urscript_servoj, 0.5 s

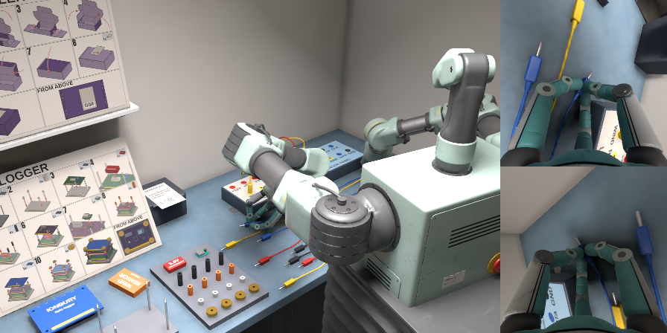R joints 87 38 -114 79 68 -77 -56, 677 -384 15, 51 -43 -75, -57 49 -66, 6, tips 0 -9 142, 13 3 144, -11 2 143. L joints 91 4 -121 83 113 -118 11, 552 132 15, 24 62 -75, 26 70 67, 6, tips 0 8 142, 11 -3 144, -12 -3 144. Torso joints 368. Base. Camera -603 701 910, 78 -38 -49, -44 -90 0
servoj([1.5168, 0.6694, -1.9837, 1.3786, 1.1841, -1.3463, -0.9816]) # right
rq_move(244) # right
set_thumb([0.000, -0.009, 0.142]) # right
set_index([0.013, 0.003, 0.144]) # right
set_middle([-0.011, 0.002, 0.143]) # right
servoj([1.5844, 0.0678, -2.1057, 1.4405, 1.9652, -2.0566, 0.1933]) # left
rq_move(245) # left
set_thumb([0.000, 0.008, 0.142]) # left
set_index([0.011, -0.003, 0.144]) # left
set_middle([-0.012, -0.003, 0.144]) # left
set_torso([0.368])
set_base([0.000, 0.000, 0.0000])

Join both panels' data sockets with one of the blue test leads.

servoj([1.6307, 0.6981, -1.9955, 1.4644, 1.2861, -1.4308, -0.9818]) # right
rq_move(255) # right
set_thumb([0.000, -0.007, 0.141]) # right
set_index([0.002, 0.001, 0.138]) # right
set_middle([0.000, 0.000, 0.138]) # right
servoj([1.7018, 0.0708, -2.0974, 1.5038, 2.0829, -2.0947, 0.2097]) # left
rq_move(255) # left
set_thumb([0.000, 0.005, 0.141]) # left
set_index([-0.003, 0.001, 0.137]) # left
set_middle([0.002, 0.000, 0.137]) # left
set_torso([0.369])
